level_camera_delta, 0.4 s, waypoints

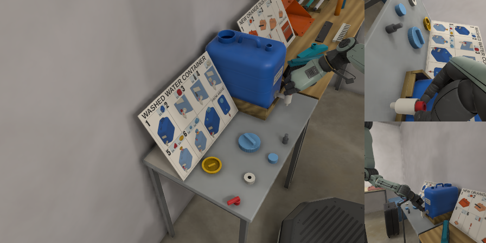R 363 829 944, -28 82 49, -87 -1 -49, 6, tips 20 39 148, 21 74 150, 8 53 76, -13 52 68. Camera 935, -7 71 70, 99 10 0

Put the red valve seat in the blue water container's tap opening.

R500500500500500500509t500494500i499506500m500500501r500500500
